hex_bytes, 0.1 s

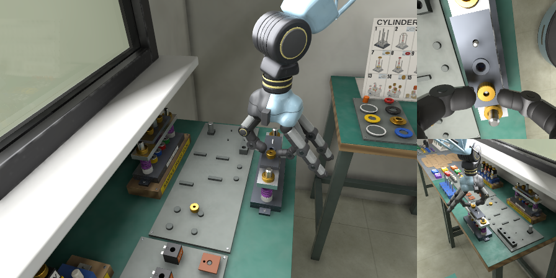R 124 441 520, 0 100 0, 86 0 -50, 24, tips 0 -24 158, 30 124 157, 0 23 160, -30 123 158. Camera 561, -4 60 80, 100 7 0

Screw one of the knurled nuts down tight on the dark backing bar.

8008008007FF8045E8E4880081F8008008008008007DF801800800800
